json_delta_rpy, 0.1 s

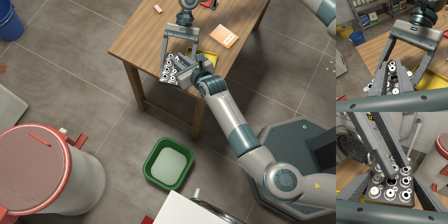R 615 -468 58, 39 69 -61, 88 -48 1, 100. L 608 -474 122, 23 -81 -55, -96 -27 0, 20. Camera 761 63 1136, -6 -32 -95, -96 26 -3

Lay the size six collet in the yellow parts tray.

{"right": {"grip": 0.69}, "left": {"position": {"x": -0.1, "y": 0.1, "z": 0.4}, "rotation": {"roll": -0.1, "pitch": -0.2, "yaw": 0.0}, "grip": 0.00}}
